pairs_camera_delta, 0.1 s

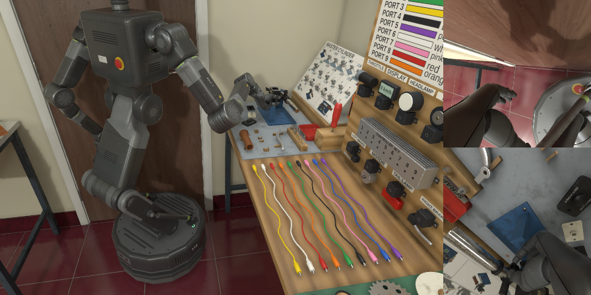R 273 -229 1409, 90 -18 41, -8 83 55, 2, tips 15 34 125, 16 60 126, 6 42 66, -9 39 58, -21 39 54. L -609 130 1579, 39 92 10, 71 -23 -67, 96, tips 15 12 123, 21 -106 124, 4 -106 125, -13 -107 122, -28 -104 102. Base. Camera 1484, 0 -84 -54

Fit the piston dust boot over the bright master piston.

R: position x=-1 y=-4 z=+6 rotation rx=+0.1 ry=-0.7 rz=-0.6 grip=-2 thumb thumb_x=+0 thumb_y=+5 thumb_z=-1 index index_x=+1 index_y=-5 index_z=-1 middle middle_x=+0 middle_y=+0 middle_z=+0 ring ring_x=+0 ring_y=+0 ring_z=+0 little little_x=+0 little_y=+1 little_z=+0 | L: index index_x=+0 index_y=+0 index_z=+0 middle middle_x=+0 middle_y=+0 middle_z=+0 | base forward=+0 left=+0 turn_left=+0.0
